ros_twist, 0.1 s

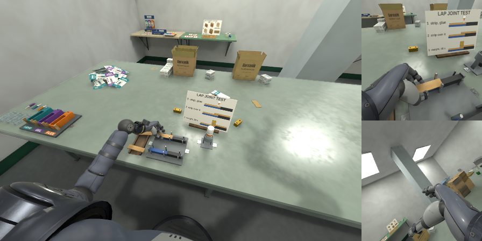R 540 -278 716, 94 33 -2, 31 -88 37, 96, tips 15 -12 123, 21 106 124, 4 106 125, -13 107 122, -28 104 102. L 522 260 40, 4 -57 -82, -100 -6 0, 11, tips 15 -28 124, 15 -62 125, 7 -45 63, -10 -43 56, -22 -42 51. Base. Head 17 45. Camera 128 24 610, 67 21 -71, 30 -95 0

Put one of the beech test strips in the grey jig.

right_twist: {linear: {x: 0.000, y: 0.000, z: 0.000}, angular: {x: 0.00, y: 0.00, z: 0.00}}
right_gripper: {position: 0.096}
right_thumb: {thumb_x: 0.000, thumb_y: 0.000, thumb_z: 0.000}
right_index: {index_x: 0.000, index_y: 0.000, index_z: 0.000}
right_middle: {middle_x: 0.000, middle_y: 0.000, middle_z: 0.000}
right_ring: {ring_x: 0.000, ring_y: 0.000, ring_z: 0.000}
right_little: {little_x: 0.000, little_y: 0.000, little_z: 0.000}
left_twist: {linear: {x: -0.001, y: 0.000, z: -0.012}, angular: {x: 0.15, y: 0.00, z: -0.01}}
left_gripper: {position: 0.000}
left_thumb: {thumb_x: 0.000, thumb_y: 0.000, thumb_z: 0.000}
left_index: {index_x: 0.000, index_y: 0.000, index_z: 0.000}
left_middle: {middle_x: 0.000, middle_y: 0.000, middle_z: 0.000}
left_ring: {ring_x: 0.000, ring_y: 0.000, ring_z: 0.000}
left_little: {little_x: 0.000, little_y: 0.000, little_z: 0.000}
cmd_vel: {linear: {x: 0.000, y: 0.000}, angular: {z: 0.00}}
head: {pan: 0.00, tilt: 0.00}
